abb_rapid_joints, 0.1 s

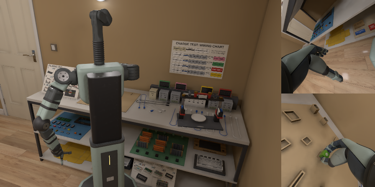R joints 82 -3 47 37 54 10 0, 651 -153 814, 1 1 -100, 79 -61 0, 17, tips 13 25 104, 20 55 105, 6 55 104, -8 34 52. L joints 154 146 -44 65 -26 -1 -131, 167 304 527, 1 -2 -100, -100 0 -1, 81, tips 13 10 103, 18 -89 104, 3 -90 105, -11 -90 102. Torso joints 782. Base. Camera -1144 177 1620, 86 -32 -40, -34 -94 3
T_ROB_R: MoveAbsJ [82.3,-3.0,46.5,37.0,53.9,9.8,-0.1], vmax, fine, tool0;
T_ROB_R: g_MoveTo 17.0;
T_ROB_R: Set_thumb [13.1,25.1,103.8];
T_ROB_R: Set_index [19.8,54.7,104.8];
T_ROB_R: Set_middle [5.5,54.6,104.2];
T_ROB_R: Set_ring [-8.2,33.7,52.2];
T_ROB_L: MoveAbsJ [154.1,146.1,-43.9,65.0,-25.7,-1.3,-131.1], vmax, fine, tool0;
T_ROB_L: g_MoveTo 80.6;
T_ROB_L: Set_thumb [12.6,10.3,103.3];
T_ROB_L: Set_index [17.7,-89.0,104.3];
T_ROB_L: Set_middle [3.4,-89.5,105.3];
T_ROB_L: Set_ring [-10.5,-90.1,102.1];
Set_torso [782.0];
Set_base [0.0,0.0,0.0];

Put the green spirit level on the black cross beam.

T_ROB_R: g_MoveTo 2.4;
T_ROB_R: Set_thumb [14.9,41.3,98.3];
T_ROB_R: Set_index [18.7,45.8,101.9];
T_ROB_R: Set_middle [4.5,45.8,101.2];
T_ROB_R: Set_ring [-8.2,33.7,50.6];
